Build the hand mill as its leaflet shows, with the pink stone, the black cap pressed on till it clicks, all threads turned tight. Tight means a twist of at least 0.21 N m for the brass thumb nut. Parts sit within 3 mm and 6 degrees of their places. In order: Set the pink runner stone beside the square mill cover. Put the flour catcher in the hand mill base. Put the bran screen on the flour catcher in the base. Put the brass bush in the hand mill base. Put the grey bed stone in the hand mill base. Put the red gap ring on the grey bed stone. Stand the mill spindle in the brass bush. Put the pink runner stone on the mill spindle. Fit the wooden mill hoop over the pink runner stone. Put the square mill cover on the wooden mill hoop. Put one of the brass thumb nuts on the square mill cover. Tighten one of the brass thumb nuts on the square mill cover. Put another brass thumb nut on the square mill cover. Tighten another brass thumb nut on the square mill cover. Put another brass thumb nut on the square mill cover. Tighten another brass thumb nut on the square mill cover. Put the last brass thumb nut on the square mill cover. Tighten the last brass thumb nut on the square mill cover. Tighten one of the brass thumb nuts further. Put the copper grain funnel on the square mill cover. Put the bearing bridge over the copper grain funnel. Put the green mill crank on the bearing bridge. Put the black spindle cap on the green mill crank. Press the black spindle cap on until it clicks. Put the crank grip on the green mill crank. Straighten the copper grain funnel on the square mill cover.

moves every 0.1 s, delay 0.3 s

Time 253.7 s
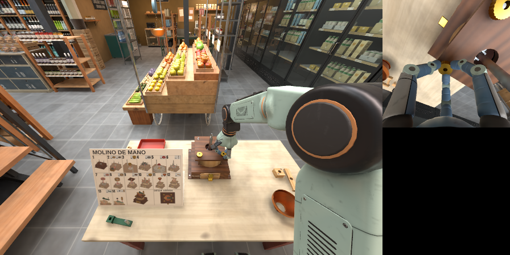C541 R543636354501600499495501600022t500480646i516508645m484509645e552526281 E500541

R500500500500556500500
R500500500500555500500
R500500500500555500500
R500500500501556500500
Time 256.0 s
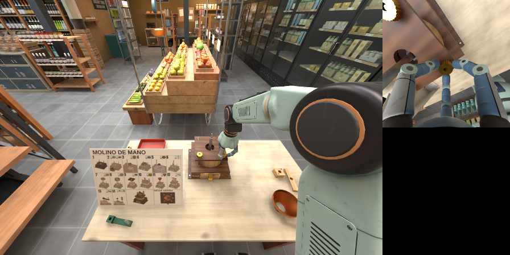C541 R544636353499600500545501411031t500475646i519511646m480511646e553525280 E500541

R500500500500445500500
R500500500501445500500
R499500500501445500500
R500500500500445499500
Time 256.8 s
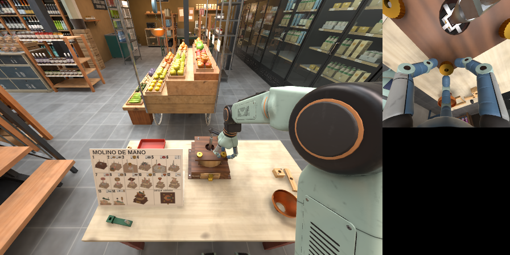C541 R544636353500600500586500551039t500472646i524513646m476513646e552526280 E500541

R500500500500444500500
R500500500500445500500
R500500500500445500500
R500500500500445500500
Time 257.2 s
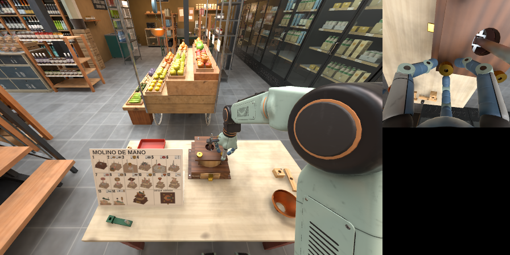C541 R544636353500600500519500598039t500472646i524513646m476513646e552526280 E500541

R500500500500444499500
R500500500500444499500
R500500500500445500500
R500500500500445500500
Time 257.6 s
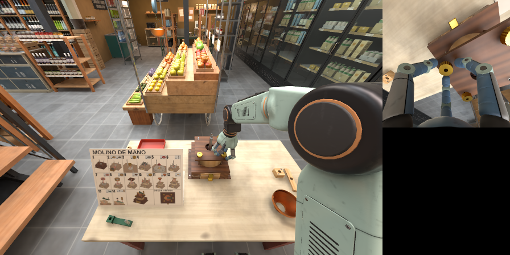C541 R544636353500600500440500580039t500472646i524513646m476513646e552526281 E500541

R500500500500445500500
R500500500500445500500
R500500500500445499500
R500500500500445499500
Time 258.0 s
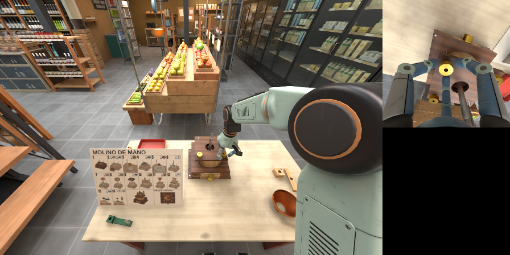C541 R544636353500600500400500509039t500472646i524513646m476513646e552526281 E500541

R500500500500444500500
R500500500500444500500
R500500500500449500500
R500500500500468500500
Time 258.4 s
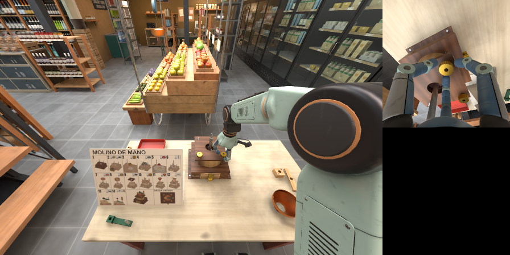C541 R544636353500600500426500433039t500472646i524513646m476513646e552526281 E500541

R500500500500490500500
R500500500500498500500
hold
hold
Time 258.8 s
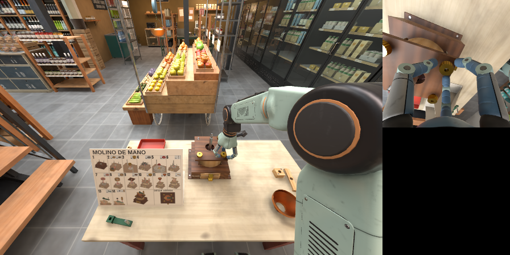C541 R544636353500600500486500401039t500472646i524513646m476513646e552526281 E500541

R500500500500501500500t500505500i496498500m504498500
Rt500509500m508496500
R500500500500501500500t500504500i496498500m505497500
R500500500500505500500t500504500i496498500m503498500
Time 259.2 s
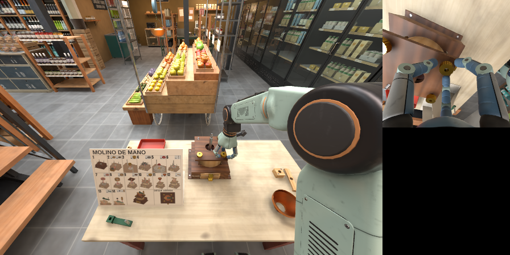C541 R544636353500600500488500401039t500472646i524513646m476513646e552526281 E500541

R500500500500523500500t500499500i496498500m503499500
R500500500500543500500i496498500
R500500500500552500500t500512495i486492493m514492493
R500500500500555500500t500524488i472485481m527483481
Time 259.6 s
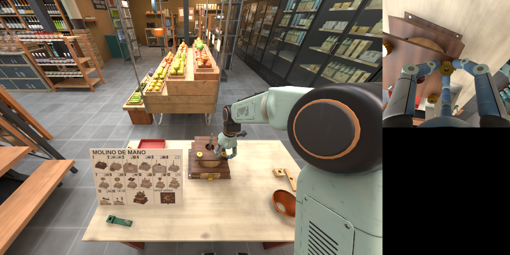C541 R544636353500600500480500402028t500478647i520511646m482510646e552526281 E500541

R500500501500555500500t500530482i466481471m534478471
R500499501500555500500t500527484i468482475m531479475
R500499500500555500500t500525485i470483477m528480477
R500499500500555500500i470483478
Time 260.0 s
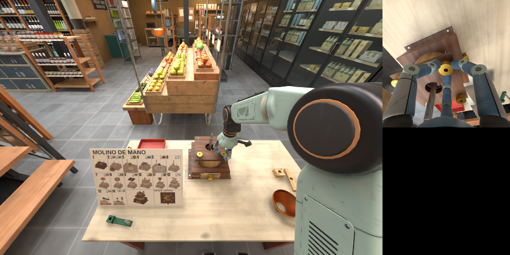C541 R544636353500600500417500445022t500481646i517509645m485511645e552526281 E500541

R500499500500556500500t500524486i471483478m527480478
R500499500500556500500
R500499500500555501500
R500499500500555501500
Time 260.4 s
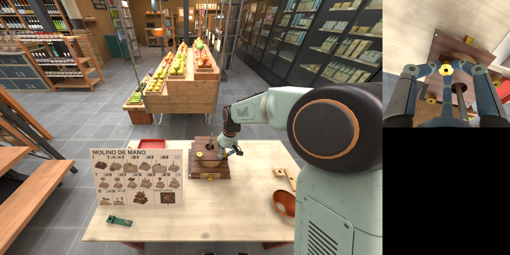C541 R544637353500600500403500525021t500481645i516509645m486512645e552526281 E500541

R500499499500555500500
R499499499500556500500
R499499500500555500500
R499499500500555500500i471484479m527479478
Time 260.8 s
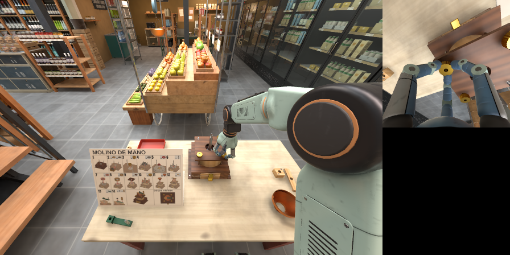C541 R544637353500600499453500588021t500481645i516509645m486512645e552526281 E500541

R499499500501555500500
R499499500501556500500
R499499500500555501500
R499499500500555501500
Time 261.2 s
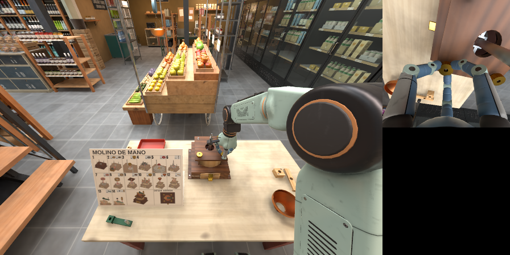C541 R544637353500600499534500594021t500481645i516509645m486511645e552526281 E500541

R499499500500556500500
R499499500500555500500
R499499500501555500500
R499499500501556500500
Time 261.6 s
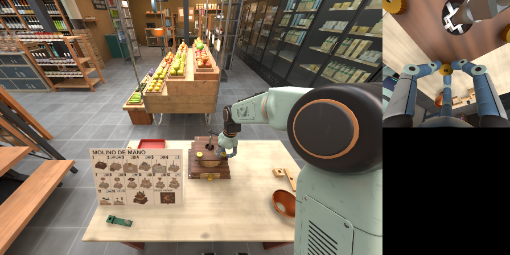C541 R544637353500600499592500538021t500481645i516510645m486511645e552526281 E500541

R499499501500555500500
R499499501500556500500
R499499501500556500500
R499499501500551500500
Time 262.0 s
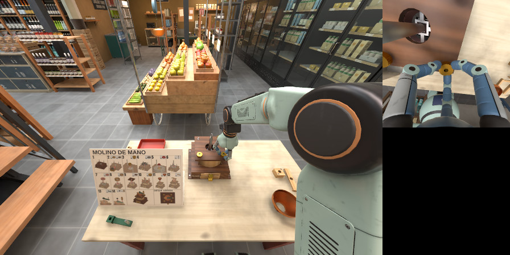C541 R544637353500600500590500457021t500481645i516510645m486511645e552526281 E500541

R499499501500531500500t500524486i471482479m527478478
R499499501500511500500
hold
hold
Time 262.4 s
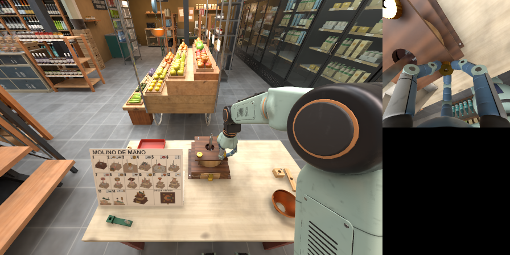C541 R544637353500600499535500406021t500481645i516510645m486512645e552526281 E500541

Rt500519490i477487485m522484485
R500499501t500507497i492495496m508494496
R500499501501499500500t500499500i501500500m499500500
R500499501501495500500t500497500i503501500m497501500
R500499500500476500500t500495500i504502500m496502500
R500500500500457500500t500493500i505502500m493502500
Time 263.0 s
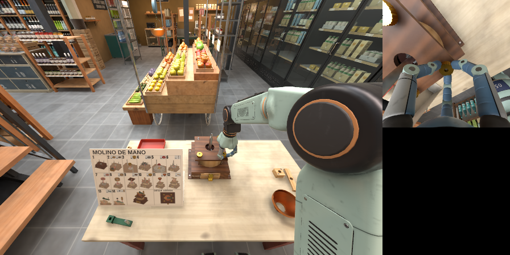C541 R544637353500600500531500405023t500481645i517510646m485512646e552526281 E500541

R500500500500447500500t500495501i505503501m494501501
R500500500500445499500i503502501
R500500500500444499500
R500500500500444500500
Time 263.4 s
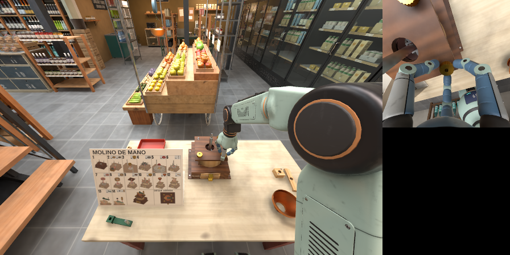C541 R544636353500600500569500427034t500474646i522512646m480514646e552526281 E500541

R500500500500444500500
R500500500500444500500
R500500500500445500500
R500500500500445500500
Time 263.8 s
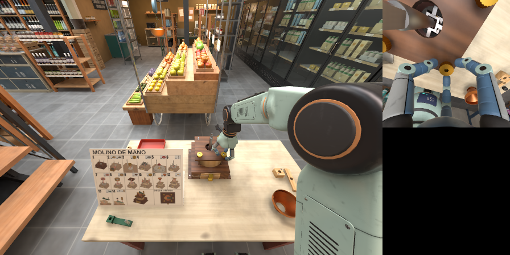C541 R544636353500600500600500503039t500473646i524514647m477514647e552526281 E500541

R500500500500444500500
R500500500500444499500
R500500500500445499500
R500500500499445500500
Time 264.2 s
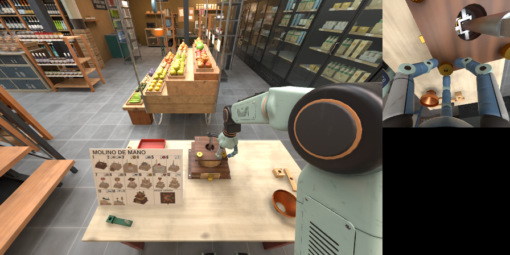C541 R543636353500600500565500576039t500473646i524514647m477514647e552526281 E500541

R500500500499444500500
R500500500500445500500
R500500500500445500500
R500500500500445500500
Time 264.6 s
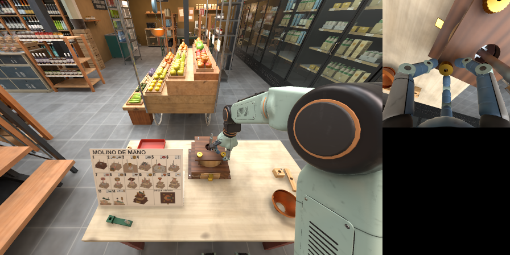C541 R544636353500600500487500599039t500473646i524514647m477514647e552526281 E500541

R500501500500444500500
R500500500500445500500
R500500500500445499500
R500500500501445499500
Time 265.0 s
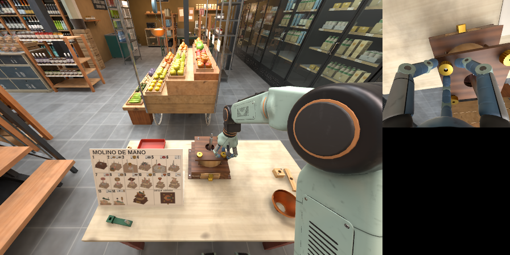C541 R543636353500600500417500556039t500473646i524514647m477514647e552526281 E500541

R500500500500445500500
R500500500500445500500
R500500500500444500500
R500500500500445500500
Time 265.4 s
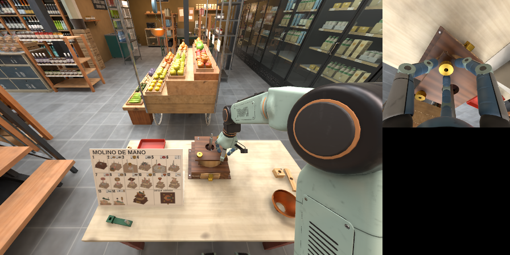C541 R544636353500600500403500476039t500473646i524514647m477514647e552526281 E500541

R500500500500445500500
R500500500500449500500
R500500500500467500500
hold
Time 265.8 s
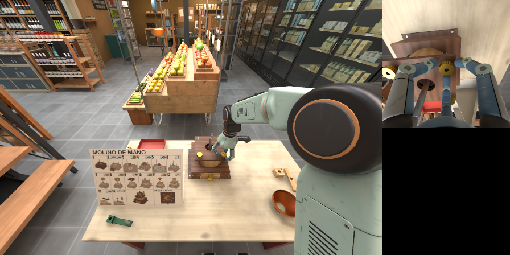C541 R544636353500600500452500412039t500473646i524514647m477514647e552526281 E500541

hold
hold
Rt500505500i495497500m504497500
hold
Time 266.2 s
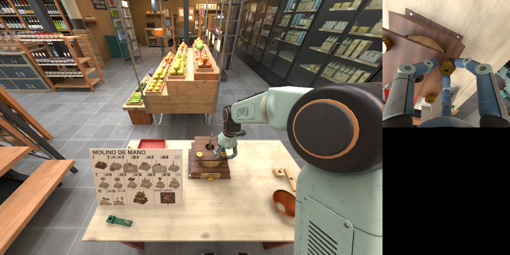C541 R543636353500600500490500400039t500473646i524514647m477514647e552526281 E500541

R500500500500501500500m505497500
R500500500500505500500t500505500i495497500m505497500
R500500500500523500500t500503499i495497498m505497498
R500500500500543500500t500512495i483490491m516490491
R500500500500552500500t500519490i473486483m525485483
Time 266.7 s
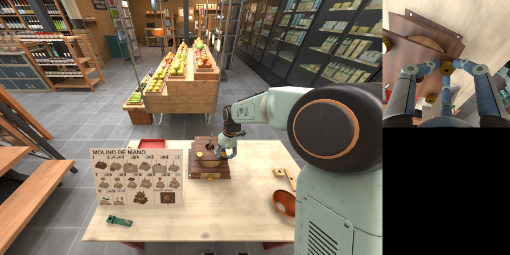C541 R543636353500600500488500401029t500478646i520511647m481511647e552526281 E500541

R500500500500555500500t500521488i471485480m527483481
R499499500500556500500t500522487i469485479m528482479
R499499500500556500500t500523487i468486478m529482478
R499499500500555500500
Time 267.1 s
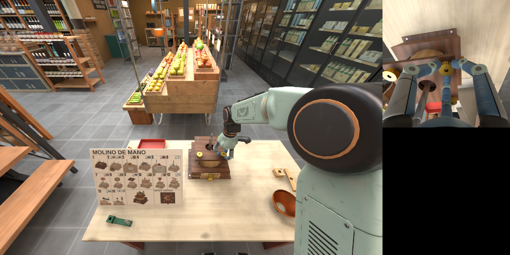C541 R544637353500600500432500427023t500481645i518508646m484510646e552526281 E500541

R499499500500556500500t500523486i467487477m529481477
R499499501500555500500
R500499501500556500500
R500499501500555501500
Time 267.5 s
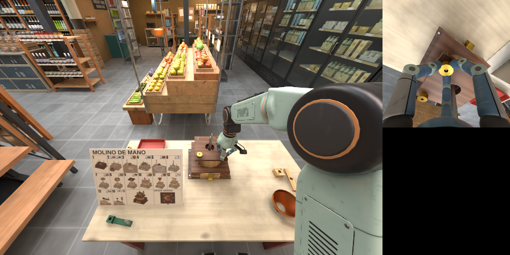C541 R544637353500600500400500502022t500481645i518507646m484510646e552526281 E500541

R499499501500556501500t500524486i466486476m531480475
R500499501500555500500
R500499501500556500500t500525485
R500499500500555500500
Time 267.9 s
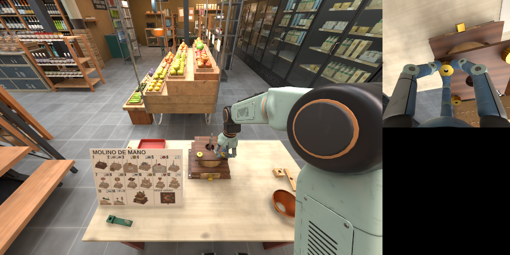C541 R544637353500600500435500576022t500481645i517508646m484510646e552526281 E500541

R500499500500556500500
R500499500500555500500
R500499500500556500500
R500499500500555500500t500524486i466487476
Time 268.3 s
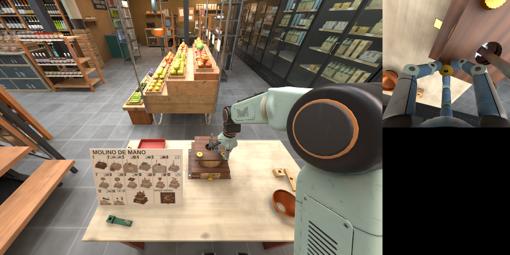C541 R544637353500600500512500599022t500482645i517508645m484510646e552526281 E500541

R500499500501555501500
R500499500501556501500
R500499500500556500500
R500499500500555500500
